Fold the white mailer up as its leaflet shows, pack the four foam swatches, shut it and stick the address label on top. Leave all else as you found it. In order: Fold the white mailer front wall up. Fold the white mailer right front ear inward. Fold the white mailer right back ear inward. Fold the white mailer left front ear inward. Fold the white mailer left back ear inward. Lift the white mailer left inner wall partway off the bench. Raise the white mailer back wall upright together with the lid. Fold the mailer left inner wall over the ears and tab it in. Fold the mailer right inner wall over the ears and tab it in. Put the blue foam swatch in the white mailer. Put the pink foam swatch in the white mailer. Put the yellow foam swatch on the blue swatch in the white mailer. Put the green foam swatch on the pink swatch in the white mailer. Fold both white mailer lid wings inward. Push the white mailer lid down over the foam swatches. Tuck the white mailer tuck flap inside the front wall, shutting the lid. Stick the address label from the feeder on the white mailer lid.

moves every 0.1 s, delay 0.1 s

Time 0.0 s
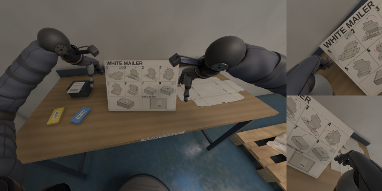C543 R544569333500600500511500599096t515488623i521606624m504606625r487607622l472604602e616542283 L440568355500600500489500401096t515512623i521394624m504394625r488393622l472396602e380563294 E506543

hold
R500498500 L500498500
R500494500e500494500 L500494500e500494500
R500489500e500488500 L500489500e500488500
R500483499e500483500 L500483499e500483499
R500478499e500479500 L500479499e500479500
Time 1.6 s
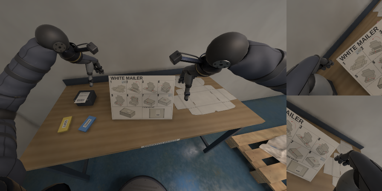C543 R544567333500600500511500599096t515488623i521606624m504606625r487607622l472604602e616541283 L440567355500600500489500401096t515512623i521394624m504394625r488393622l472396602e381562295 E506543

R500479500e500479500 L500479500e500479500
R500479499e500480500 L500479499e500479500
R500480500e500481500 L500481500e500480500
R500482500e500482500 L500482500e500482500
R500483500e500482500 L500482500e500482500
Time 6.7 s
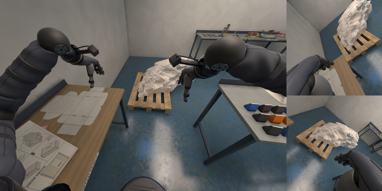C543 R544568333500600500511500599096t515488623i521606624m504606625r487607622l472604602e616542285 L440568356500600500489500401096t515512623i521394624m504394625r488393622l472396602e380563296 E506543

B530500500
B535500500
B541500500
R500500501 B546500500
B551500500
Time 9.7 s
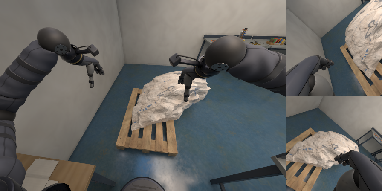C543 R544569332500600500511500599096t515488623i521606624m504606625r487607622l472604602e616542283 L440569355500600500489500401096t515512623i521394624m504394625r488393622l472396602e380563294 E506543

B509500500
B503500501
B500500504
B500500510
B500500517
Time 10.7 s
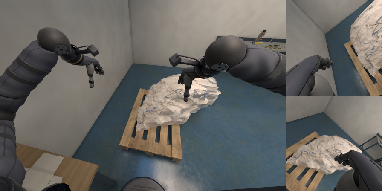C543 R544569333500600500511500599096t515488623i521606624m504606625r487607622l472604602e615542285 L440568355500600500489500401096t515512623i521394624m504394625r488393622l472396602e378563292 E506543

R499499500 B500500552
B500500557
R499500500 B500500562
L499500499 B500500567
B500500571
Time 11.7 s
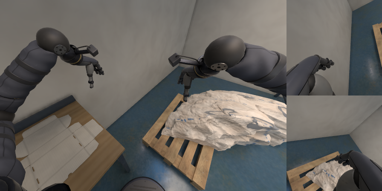C543 R544569333500600500511500599096t515488623i521606624m504606625r487607622l472604602e615542283 L440568355500600500489500401096t515512623i521394624m504394625r488393622l472396602e380563293 E506543

B500500585
B500500586
B500500587
B500500587
B500500585
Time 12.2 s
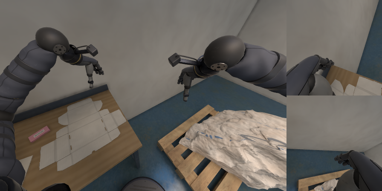C543 R544569333500600500511500599096t515488623i521606624m504606625r487607622l472604602e615542283 L440568355500600500489500401096t515512623i521394624m504394625r488393622l472396602e380563293 E506543

B500500584
B500500582
B500500580
B500500577
B500500574
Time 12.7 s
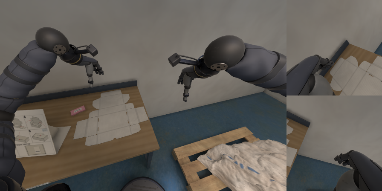C543 R544569333500600500511500599096t515488623i521606624m504606625r487607622l472604602e616542283 L440568355500600500489500401096t515512623i521394624m504394625r487393622l472396602e380563293 E506543

B500500570
L501500500 B500500566
B500500562
B500500557
B500500552
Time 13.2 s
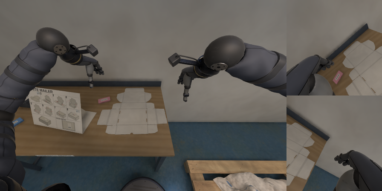C543 R544569333500600500511500599096t515488623i521606624m504606625r487607622l472604602e614542286 L440568355500600500489500401096t515512623i521394624m504394625r488393622l472396602e378563291 E506543

B500500547
B500500541
R501500499 L501500500 B500500535
B500500529
B500500523
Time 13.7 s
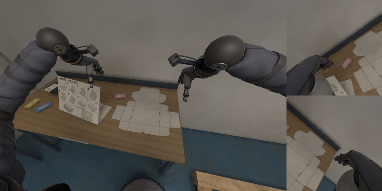C543 R544569333500600500511500599096t515488623i521606624m504606625r487607622l472604602e616542283 L440568355500600500489500401096t515512623i521394624m504394625r487393622l472396602e380563293 E506543

R501500500 B500500516
R502500500 L502499500 B500500510
hold
hold
hold
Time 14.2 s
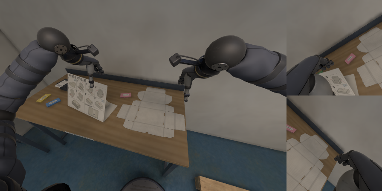C543 R544569333500600500511500599096t515488623i521606624m504606625r487607622l472604602e616542283 L440568355500600500489500401096t515512623i521394624m504394625r488393622l472396602e380563294 E506543

L500500500
hold
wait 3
Li499500500m500508500r500503501
Li497500500m500530494r500525500l501510505
Li495500500m501553474r501555484l504540505
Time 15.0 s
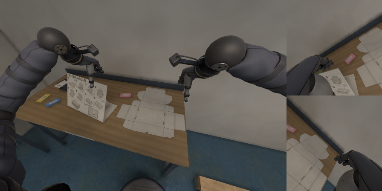C543 R544569333500600500511500599096t515488623i521606624m504606625r487607622l472604602e616542283 L440568355500600500489500401096t515512623i520394624m504406625r488401623l472398603e380563294 E506543

Li495500500m502551453r502559458l507562483
Lm502529457r502537446l506551456
Lm501509476r501512463l503524456
Lm500501492r501501485l500502476
Lr500500496l500499492
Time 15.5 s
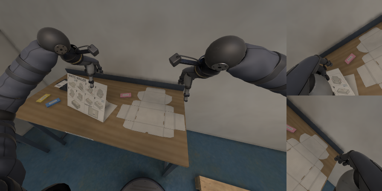C543 R544569333500600500511500599096t515488623i521606624m504606625r487607622l472604602e616542283 L440568355500600500489500401071t515512623i515395624m506456576r490460569l479462565e380563294 E506543

Lm500500499r500500498l500499497
Ri499500500m500491500r500498500 Lr500500499
Ri497500500m500470494r500475500l501490505 Ll501500498
Ri495500500m501447474r501445484l504460505
Ri495500500m502450453r502441459l507438483
Rm502471457r502463446l506449456
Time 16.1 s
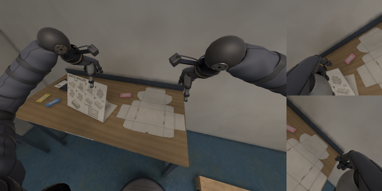C543 R544569333500600500511500599080t515488623i517605624m505561609r488564614l474576610e616542283 L440568355500600500489500401072t515512623i515395624m506456574r490460566l479461560e380563294 E506543

Rr501488463l503476456
Rl500498474
Rr501500496l500500494
Rl501500498
R500502500t500502501i500494502l501500498 L501501500500501500500t500498501i500506502
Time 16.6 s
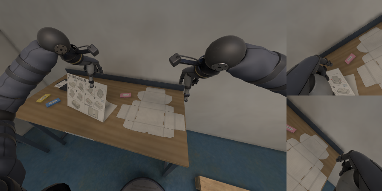C543 R544569333500600500511500599072t515488623i515605624m506544575r490540567l478539562e616542283 L440568355500600500489500401072t515512623i515395624m506456574r490460566l479461559e380563294 E506543

R501520499500498500500t500511501i500484500 L511513503501508501500t500490502i500510502
R502544497501495500500t500512501i500484498 L525528506502518501500t500488501
R503558496501493500500t500513501i500489494 L534536509502524501500t500494501i500505500
R503560497501493500500i501488483 L535538510502525501500i500503500
R503560496502493500500e510528486 L534538509502525502500
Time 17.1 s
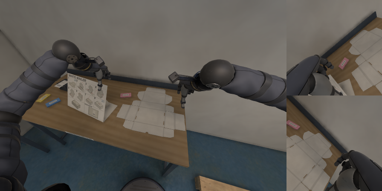C543 R545587331500600501503499600048t515502627i515586621m506544575r491540566l479539560e620554279 L451580358499600502463502407056t515502626i515405626m506456574r490460566l479461559e383570296 E506543

R502560496502493501500t500500497i500497492e510526484 L533538508503525501500t500501499i500501500
R502559495501493501500t500505493i500499497e507527485 L533538508503525501500t500498499
R502559496501493500500t500510486e505527487 L534538509502525501500t500497500
R503560496502493500500t501512488i500498499e504525487 L534538509502525501500t499500500i500501500
R503560497502494500500t500509500i501494499m500500498r500500498l500501498 L534538509503525501500t500495501i500507501m500500499r500500499l500500499
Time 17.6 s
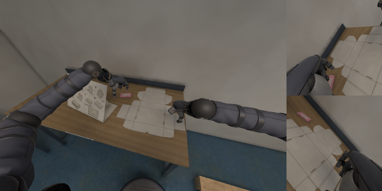C543 R546617330500600503492497600036t516510618i516578608m506544574r491540566l479539560e624565273 L468599363498600506428503431054t515501625i515407626m506456574r490460566l479461559e390578300 E506543

R503560496501494501500t499497501i500501500m500499500r499500500l500501500 L533538508503525501500t500499500i499500500m500501500r500499500l499500500
R502558496501493501500t500500495i500501500 L533538508502525501500t500495500i500503500m500500499r500500499l500500499
R502539497501495500500t499502496i500498500m500500499r500500499l500500499 L533537509502525501500t500492500i500506500m500500497r500500497l500500498
R501516498t500498497i500501500m500501500r500500501l500499500 L534537509503525502500t500490500i501509500m500500497r500500497l501499497
Rt500498500i500501500r500500501 L533538509503525502500t500504499i500495499m500500502r500500501l500500501
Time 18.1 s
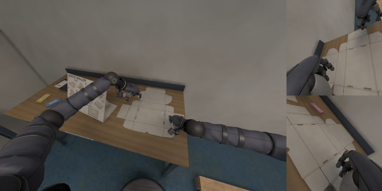C543 R547646328499600505480495598029t516516611i516576607m506543574r490540566l479539559e623578267 L486619367500599511404503471046t515496625i515412626m506456573r490460565l478461558e404587306 E506543

Rt501500496m500500501r500500501l500500501 L533538509503525501500
Ri500501500 L533537508503525501500l500500502
L532536508503525501500t500503500i500497500r500500501
L522524506502517501500
L508510503
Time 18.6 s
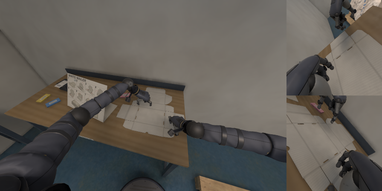C543 R547647328499600505480495598029t516516607i516577607m506544574r490540566l478539560e623578267 L504640372503599514402501517052t515499624i515407625m506456575r490460566l478461559e429592313 E506543

R499499500 L499501501501501500500
hold
hold
R501503500500490500500
R502507500500480500500e507489495
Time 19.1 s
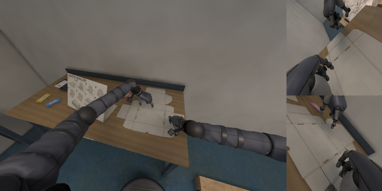C543 R547646328499600505478495598029t516516607i516577607m506544574r490540566l478539560e624578267 L506642373504599515403500523053t515500624i515407625m506456575r490460566l478461559e433592313 E506543

R503509499500476500500e507486496
R502508499500476500500e505484500
R502508499500476500500e502484504
R502508500500476501500e500480509
R502509499500476501500e496475516
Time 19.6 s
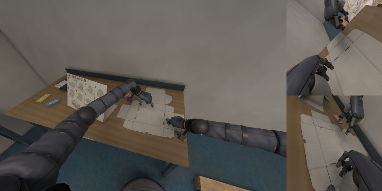C543 R548651327497600504442495581029t516516607i516577607m506544574r490540566l478539560e626571267 L506642373504599515403500523053t515500624i515407625m506456575r490460566l478461559e432592313 E506543

R502508499500477501500 L500501500
R501506500500482500500 L500510499
R502503501500488499500e488476520 L500520498
R502504500500490499500e493492510 L499524498
R502504500500490500500e500507499 L500524499
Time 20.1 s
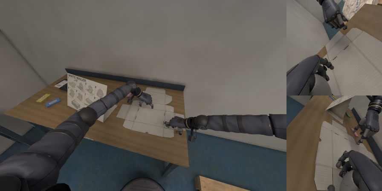C543 R549654327496600503416495555029t516516607i516577607m506544574r490540566l478539560e621557278 L506648372504599515403500523053t515500624i515407625m506456575r490460566l478461559e434594312 E506543

R501505498500487500500e504521492 L501526498
R501506499500481500500e504528490 L501529498501500501500
R501510499500477500500e500531493 L499529499
R501512499500476501500e495527499 L499521500
R501517499500479501500e491523504 L500514500500500501500
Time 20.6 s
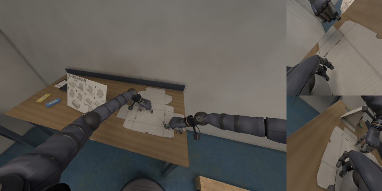C543 R550658327495600501404495526029t516516607i516577607m506544574r490540566l478539560e621570275 L506662372503599516403499523053t515500624i515407625m506456575r490460566l478461559e438599310 E506543

R501524500500487500500e490521505 L500511499
R500523500500495500500e492516504 L500509500
R500513499
L499506500
L500506500
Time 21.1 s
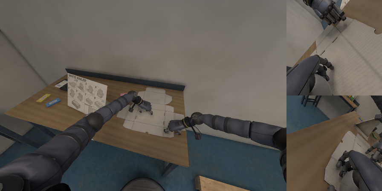C543 R550667327494600500401494510029t516516607i516577607m506544574r490540566l478539560e618576277 L506665372503599516403500524053t515500624i515407625m506456575r490460566l478461559e440599310 E506543

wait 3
R501501502
Li501499500
hold
R500500501 Li501498500
hold
R500501501 L499507500
R499506502500499500500 L500512500501500504500
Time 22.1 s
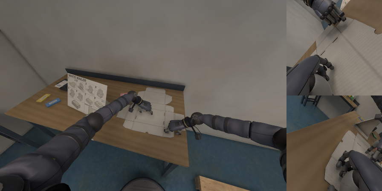C543 R550667327494600500401494510029t516516607i516577607m506544574r490540566l478539560e618577277 L506665372504599516403500524053t515500624i515407625m506456575r490460566l478461559e440599310 E506543

R498511502 L500519500501500506500
R495510503 L499521500
R494506505
R495503505500500501500 Li501497501
R496501504500500504500
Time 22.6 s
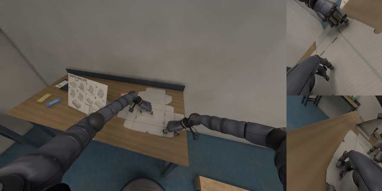C543 R549670329495600501401495509030t517516607i516577607m506544574r490540566l478539560e616579280 L507666373504599517403500524052t515500624i514408625m506456575r490460566l478461559e442599312 E506543

R498499503500500511500 Li501496500
R499497503501499518500t498502499
R501495503501499522500 Li502495499
R501492503501500523500t498503498
R500490504501500518500t498504498 Li502494500
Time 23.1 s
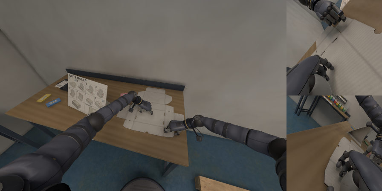C543 R548667329469595503405469509032t517514608i516577607m506544574r490540566l478539560e618589270 L507665373504599517403500524053t515500624i515408625m506456575r490460566l478461559e441599312 E506543

R498489504501500510500
R493488505499500496500 L499521500t499499500
R488488505498499484500
R486489506498499477500t499502499 Li502493499
R487490506498500477500
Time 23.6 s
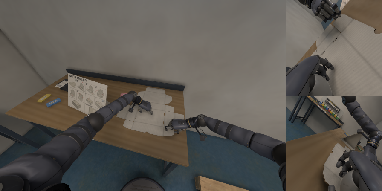C543 R546661329473596503404473509029t516516607i516577607m506544574r490540566l478539560e619582274 L507665373504599517403500524052t515499624i515408626m506456575r490460566l478461559e441599312 E506543

R497493504498500484500 Li502493499
R510497501498501492500 Lt501500500
R514501500498509496500 Lt501501500
R510504501498517497500t501499500
R506506502498521496500t501498501 L500521500500499506500
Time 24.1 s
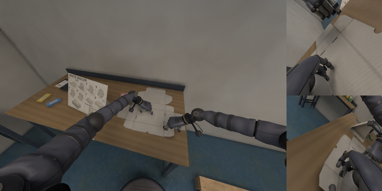C543 R548658329494600501401494514027t515518606i516577607m506544574r490540566l478539560e621574277 L507665373504599517403500524052t515499624i515407625m506456575r490460566l478461559e442599311 E506543

R504506502498522496500 Li501493500
R504506502498522497500 Lt500501500i501493500
R505506501498520497500t500499500e501488502
R504506501498520498500e503502495
R504506501499522498500 Lt500496500i500501500m500500499
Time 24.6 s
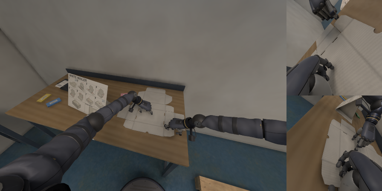C543 R550660327501600499414501551029t516516607i516577607m506544574r490540566l478539560e622567277 L507666373504598517403500524054t515500624i515406626m506456575r490460566l478461559e442599311 E506543

R504507500499523498500 Lt500490501i501509501m500500497r500500498l501500498
R504507500500524499500 Lt500483501i501516502r500500497
R504508499501524500500 Lt501483501i502517502m500500497l501500497
R503508498502523501500 Lt501486501i501515502m500500497r500500497
R502509499504522502500 Lt502491500i502512501m500500497r500500497l500500498
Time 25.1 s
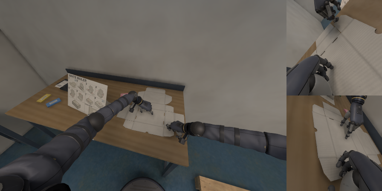C543 R551663325502600498446503584029t516516607i516577607m506544574r490540566l478539560e624580266 L507665373503598517403499524048t513494625i514406626m506456571r490460563l479461557e442599312 E506543

R500510501506521503500 Lt502496500i502509501m500500497r500500497l500500498
R498511503510518505500 L495521501t502498500i502507501m500500497r500500497l500499498
R496510505516513506500 Lt501501500i501506500m500500497l500499498
R495508508515508504500e494522485 Lt501502500i501505500r500499499
R495505513508505502500 Lt501504500i501504500m500500501r500498500l500500501
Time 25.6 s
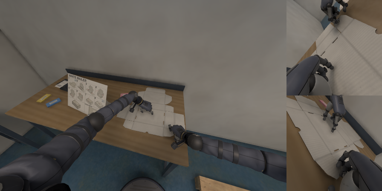C543 R550667325496598517475482595029t516516607i516577607m506544574r490540566l478539560e622594256 L507665373503598517403499524046t513492625i514406625m506456566r490460559l479460553e442599311 E506543

R496503515 Lt502504500m500500502r500499502
R498503510500501500500 Lt502504500i502503501m500500503r500500503l500501503
Lt502505500m500500503
R501502503500500500500 Li501502501m500500503r500500502l501500502
Lm500500503r500500502l501500502
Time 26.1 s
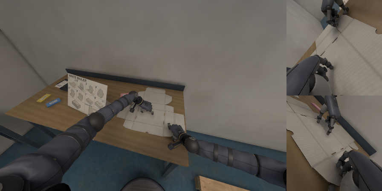C543 R549668329495597522479478595029t516516607i516577607m506544574r490540566l478539560e621596257 L508666373503598517403498524047t513493625i514406624m506456569r490459562l478461556e442599312 E506543

R500502503
R496502507500501500500 Lm500500502r500500502
R491502514500503500500 Ll500500501
R486502515499505500500 Lt501504500
R482502512499508500500
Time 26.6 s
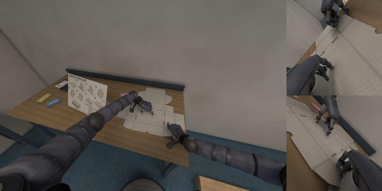C543 R547668331496597523480477595030t516516607i516577607m506544574r490540566l478539560e619597259 L507666373503598517403498524049t514495625i513405625m506456572r491459564l479461558e442599312 E506543

R479502508499510500500
R477502506500512500500
R477500506500513500500t501500500e474519513
R476497507500511500500
R479490510501507500500t505501499 Li502502501m500500501
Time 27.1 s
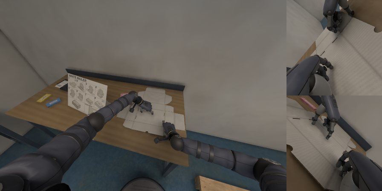C543 R536668334501597523501477597030t512515607i516577607m506544574r490540566l478539560e605608266 L507666373503598517403499524052t513498625i513406624m506456573r491459565l479461558e441599311 E506543

R487480512503504500500
R494473516506501500500t507502499
R499473520507500501500 L498520496
R501477524507500501500t507502498e501492509
R502481528508500500500e499493510
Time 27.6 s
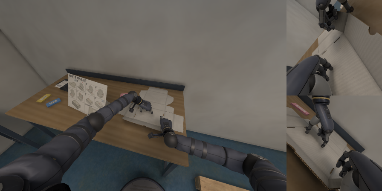C543 R533658340502595531505469595031t514515608i516577607m506544574r490540566l478539560e604607269 L507666374503598518403499523052t513500624i512409625m506456574r491459565l479461558e441599311 E506543

R502486528507501500500t507503497e498495509
R501492526504501500500
R503497525503500500500
R506500524503500500500
R508504525
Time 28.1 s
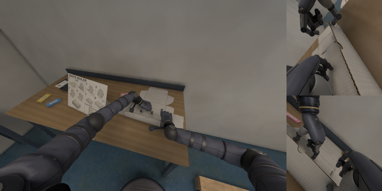C543 R534652351502592540504460592029t521516607i516577607m506544574r490540566l478539560e603606273 L507665374503598518403499523052t514499625i512408625m506456574r491459565l479461558e442599311 E506543

R508508526502501500500t499501499 Lt501501500i503499501m500500501r500501501l500500501
R508513526t498501499 Li504499501
R509518527t498501499
R505513520t497500499 Li505500501
Rt496499499 Li506500501
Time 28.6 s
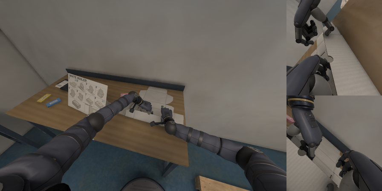C543 R537656361502591541505459591028t519518606i516577607m506544574r490540566l478539560e600606274 L507666373503598518403499523054t515501624i512407625m506456574r491460566l479461559e441599311 E506543

R500497496 Lt500499500
R497492483t497500499i500499500e508497495 Li506501501
R495493475498501500500t499502500 Li507501501
R492499472496502500500t500504500i500496500m500500498r500500498l501500498
R486507473494505500500m500500497r500500497l501500497 Lt499499500
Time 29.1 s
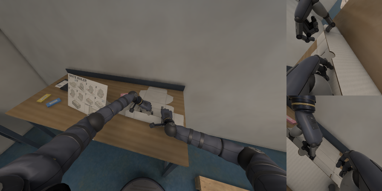C543 R535652353503591541506459591026t516519606i516577607m506544574r490540566l478539560e602607272 L507666374503598518403499523054t516500624i514406625m506456574r491460566l479461559e442599311 E506543

R480513478493509501500t500504499i500497499m500500497r500500497 Li507502502
R475515485494510501500t500498500i500501500m500500502r500500502l500500502e470518506
R473514491495509500500r500500502l500500502e467516509
R470510498496506500500r500500502e466513510
R468505505e466509511
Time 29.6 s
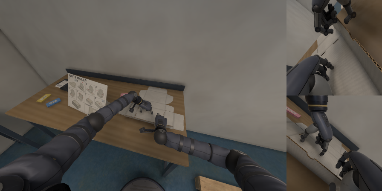C543 R524657343507594532519467592024t516520606i516575607m506544574r490540565l479539559e591614274 L507665374504598518403500522054t515500624i514406626m506456574r491460566l479461559e442599311 E506543

R476502507e475504509
R489502505 Lt498498500i506503501
hold
hold
Li507503500
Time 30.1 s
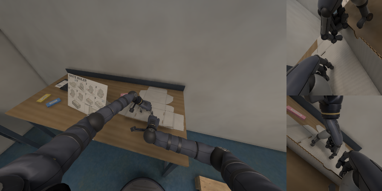C543 R514658344507595530522469593025t516519606i516575607m506544574r490540566l479539559e581616277 L507666374504598518403500522053t514499624i515406626m506456574r491460566l479461559e442599311 E506543

Lt500499500
R501502503
R501503504 Li506504501
R501503504 Lt500499500i506504502
Lt501499500
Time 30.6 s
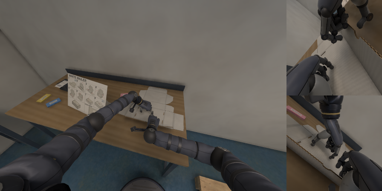C543 R514659344507595530521469593025t516519606i516575607m506544574r490540566l479539559e581616277 L507666374503598518402499522053t514500624i515406624m506456574r491460566l479461559e442599311 E506543

hold
hold
R494502506502502500500t501504500i501495500 L495494503498505504500i506504502
R487502509503503499500 L493471508498509501500t501499501
R483502509504503498500 L497469510t501500500i502502501
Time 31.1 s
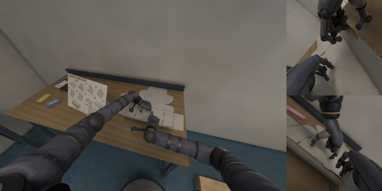C543 R512659345508594532523467592022t517521606i517572607m506544574r490540566l479539559e576617277 L505663374504599516404500527051t515499624i520409626m506456574r491460566l479461559e441596312 E506543

R482500507505503498500t500502500i500496500 L498485503500503501500t500501500i496498499
R482500506505504499500i500496500 Li495497499
R485501507504504499500t500502500i500496500
R491502505503502499500t500503500i500496500 Li498499499
R497501502500500500500t501504500i501496500 L500501500
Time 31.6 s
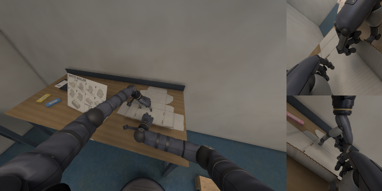C543 R503659349513592538528460587016t517524606i517566607m506544574r490540566l479539559e565618279 L505657375505599515405500531053t515500624i516407626m506456574r491460566l479461559e441594313 E506543

R501500499495499502500t501504500i501496500e504497504 L501500496500499500500i499500500
R504498498489499504500t500504500i500496500 L501500492499498500500e490502498
R505497494486498504500t500503500i500496500 L500501487498498500500
R506498490485497504500t500503500i500496501 L501500483498497500500
R507499482486496504500t500503500i500496500 L501501476498496501500
